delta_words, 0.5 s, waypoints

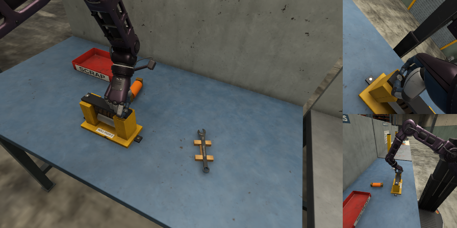R -122 452 430, 0 100 1, -22 1 -97, 8, tips 15 25 90, 15 54 92, 6 36 60, -8 34 52, -18 33 47. Base. Camera 573, 4 72 69, 100 -5 0

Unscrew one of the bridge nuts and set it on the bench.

R away 3 cw 64 tipleft 1 open 1t500499500i499500500m500501501r500500502l501499502 B500500500
